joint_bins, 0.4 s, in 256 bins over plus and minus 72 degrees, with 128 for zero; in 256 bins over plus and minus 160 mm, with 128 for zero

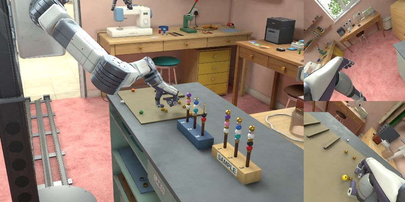R joints 40 56 -69 112 23 -62 67, 511 -238 29, 0 0 -100, 100 -2 0, 13, tips 18 27 106, 18 67 108, 7 44 74, -10 40 66, -22 39 60. L joints 79 74 -51 117 69 -96 52, 500 375 385, 0 0 -100, -96 -29 0, 96, tips 15 12 123, 21 -106 124, 4 -106 125, -13 -107 122, -28 -104 102. Torso joints 761. Base. Camera -22 -1452 591, 33 87 -37, 93 -36 0

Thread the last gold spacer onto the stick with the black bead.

127 128 128 127 127 129 128 34 128 128 128 128 128 128 128 128 128 128 128 128 128 128 128 128 128 128 128 128 128 128 255 128 128 128 128 128 128 128 128 128 128 128 128 128 128 128 128 128 128 128
